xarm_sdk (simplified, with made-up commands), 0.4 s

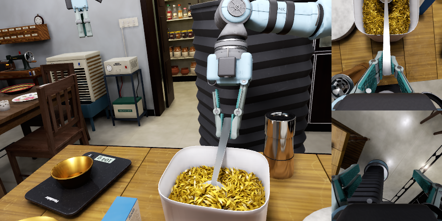R 552 -212 307, 0 0 -100, 0 -100 0, 120. L 298 398 119, 23 29 -93, 81 -59 1, 16. Camera 514 815 341, -21 -92 -35, -96 26 -11
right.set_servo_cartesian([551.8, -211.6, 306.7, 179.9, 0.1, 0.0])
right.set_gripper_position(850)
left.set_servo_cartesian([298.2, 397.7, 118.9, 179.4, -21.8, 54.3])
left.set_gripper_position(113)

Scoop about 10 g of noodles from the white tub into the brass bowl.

right.set_servo_cartesian([551.8, -212.0, 306.6, 180.0, 0.0, 0.0])
left.set_servo_cartesian([289.5, 380.2, 115.9, 179.6, -35.1, 55.6])
left.set_gripper_position(1)
